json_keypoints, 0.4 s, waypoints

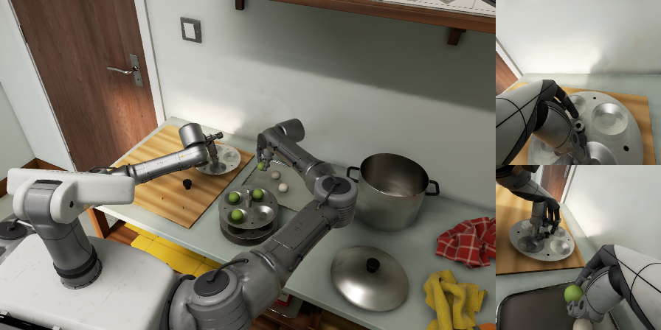R 803 -145 882, -8 12 -99, 81 58 1, 15, tips 15 27 134, 17 70 136, 7 47 75, -11 44 67. L 836 45 845, 14 -30 -94, -90 -43 0, 18, tips 16 -26 122, 17 -74 123, 7 -47 80, -11 -43 71. Base. Camera -237 -385 1768, 74 21 -64, 27 -96 -1
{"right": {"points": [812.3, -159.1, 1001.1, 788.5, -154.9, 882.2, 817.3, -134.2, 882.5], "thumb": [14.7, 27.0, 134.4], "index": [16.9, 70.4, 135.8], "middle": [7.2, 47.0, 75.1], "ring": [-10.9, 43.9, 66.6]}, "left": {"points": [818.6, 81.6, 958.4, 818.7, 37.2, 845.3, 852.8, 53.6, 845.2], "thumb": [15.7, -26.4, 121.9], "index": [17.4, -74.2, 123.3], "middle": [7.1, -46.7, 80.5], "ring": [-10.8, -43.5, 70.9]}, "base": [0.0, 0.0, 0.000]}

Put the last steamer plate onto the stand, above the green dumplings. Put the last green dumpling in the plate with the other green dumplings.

{"right": {"points": [738.7, -178.1, 1055.9, 719.8, -169.9, 937.2, 736.5, -157.9, 937.1], "thumb": [14.5, 32.2, 133.4], "index": [16.8, 63.6, 134.8], "middle": [7.1, 46.9, 73.9], "ring": [-10.9, 44.7, 66.2]}, "left": {"points": [818.7, 81.1, 957.9, 818.2, 36.7, 844.8, 853.1, 53.4, 844.7], "thumb": [15.7, -27.1, 122.1], "index": [16.4, -75.1, 124.3], "middle": [7.1, -46.6, 80.1], "ring": [-10.8, -43.8, 70.5]}}
